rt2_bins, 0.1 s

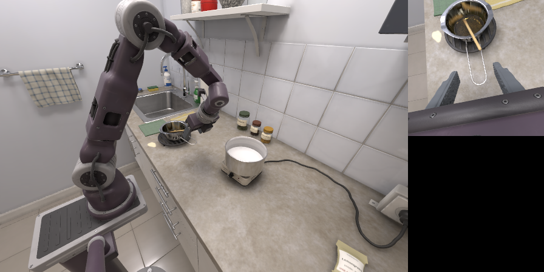R 453 95 132, 0 59 -81, 100 0 0, 66. Camera 162 -388 495, 49 67 -56, 81 -59 0

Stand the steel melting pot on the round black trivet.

0 128 128 128 128 128 128 103
